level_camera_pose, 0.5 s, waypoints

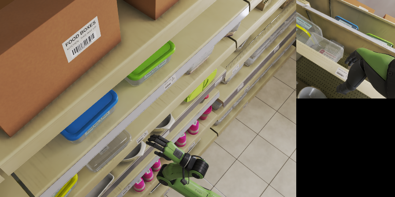R 15 1357 559, -79 43 44, -38 -90 21, 74, tips 15 2 124, 21 91 126, 4 91 125, -12 92 122. Camera 1579, 0 86 52, 100 1 0
R504839390421543544462410521074t500500500i500500500m500500500r500500500

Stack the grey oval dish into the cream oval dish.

R504869390421543544462410521074
